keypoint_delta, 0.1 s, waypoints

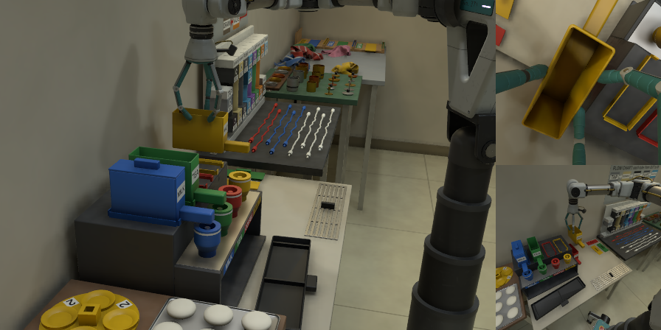R -107 437 1419, 0 100 0, -22 0 -98, 60, tips 0 -47 199, 27 16 198, -26 17 198. Base. Camera 742, 1 37 93, 100 -3 0

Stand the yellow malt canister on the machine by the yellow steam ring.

R489460400497500485507500515t500527496i497482497m503482497 B500500500
